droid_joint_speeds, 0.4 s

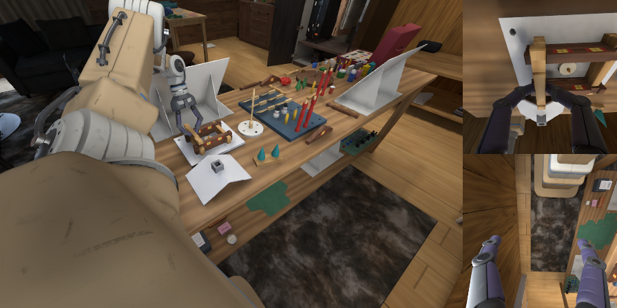R joints 148 16 -120 99 -71 50 78, 367 -177 305, 0 0 -100, 0 100 0, 126, tips 0 -74 146, 0 74 147. L joints 129 52 133 64 48 59 -28, 272 623 88, -1 -34 -94, 100 -2 0, 12, tips 0 15 145, 0 -13 146. Torso joints 439. Base. Head 55 45. Camera 73 69 537, 40 58 -71, 82 -57 0

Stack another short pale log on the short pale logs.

[0.00, 0.00, 0.00, 0.00, 0.00, 0.00, 0.00, 0.00, 0.000, 0.000, 0.000, 0.000, 0.000, 0.000, -0.10, 0.00, 0.06, -0.02, 0.00, -0.03, -0.04, 1.00, 0.000, 0.000, 0.000, 0.000, 0.000, 0.000, 0.000, 0.000, 0.000, 0.000, 0.00, 0.00]
